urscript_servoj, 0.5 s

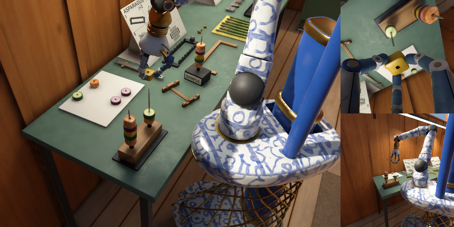R joints -49 -30 -54 123 -31 68 21, 347 -140 1093, 16 -9 -98, 95 -24 18, 35, tips 0 -26 146, 21 12 146, -23 13 146. Torso joints 519. Base. Camera 518 673 1676, -22 -70 -68, -96 27 3
servoj([-0.8474, -0.5228, -0.9342, 2.1550, -0.5327, 1.1824, 0.3729])
rq_move(192)
set_thumb([0.000, -0.026, 0.146])
set_index([0.021, 0.012, 0.146])
set_middle([-0.023, 0.013, 0.146])
set_torso([0.519])
set_base([0.000, 0.000, 0.0000])

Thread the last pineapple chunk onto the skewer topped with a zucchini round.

servoj([-0.8581, -0.4779, -1.0108, 2.2662, -0.5504, 1.0229, 0.3830])
rq_move(219)
set_thumb([0.000, -0.019, 0.144])
set_index([0.014, 0.008, 0.143])
set_middle([-0.015, 0.007, 0.143])
set_base([0.000, 0.000, 0.0004])
